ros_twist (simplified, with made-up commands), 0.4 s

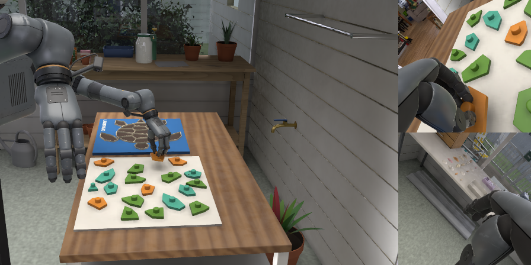R 739 -431 1230, 0 0 -100, 69 -72 0, 96, tips 17 -13 122, 29 106 123, 6 107 125, -18 107 121. L 474 410 875, 0 0 -100, -95 31 0, 11, tips 17 -32 123, 25 -60 124, 6 -60 124, -13 -42 57. Base. Camera 1223 -1010 1560, -35 87 -35, 92 39 4

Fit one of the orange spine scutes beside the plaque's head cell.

right_twist: {linear: {x: 0.000, y: 0.000, z: 0.000}, angular: {x: 0.00, y: 0.00, z: 0.00}}
right_gripper: {position: 0.096}
right_thumb: {thumb_x: 0.000, thumb_y: 0.000, thumb_z: 0.000}
right_index: {index_x: 0.000, index_y: 0.000, index_z: 0.000}
right_middle: {middle_x: 0.000, middle_y: 0.000, middle_z: 0.000}
right_ring: {ring_x: 0.000, ring_y: 0.000, ring_z: 0.000}
left_twist: {linear: {x: -0.069, y: 0.100, z: 0.024}, angular: {x: -0.01, y: -0.01, z: -0.70}}
left_gripper: {position: 0.000}
left_thumb: {thumb_x: 0.000, thumb_y: 0.000, thumb_z: 0.000}
left_index: {index_x: 0.000, index_y: 0.000, index_z: 0.000}
left_middle: {middle_x: 0.000, middle_y: 0.000, middle_z: 0.000}
left_ring: {ring_x: 0.000, ring_y: 0.000, ring_z: 0.000}
cmd_vel: {linear: {x: 0.000, y: 0.000}, angular: {z: 0.000}}
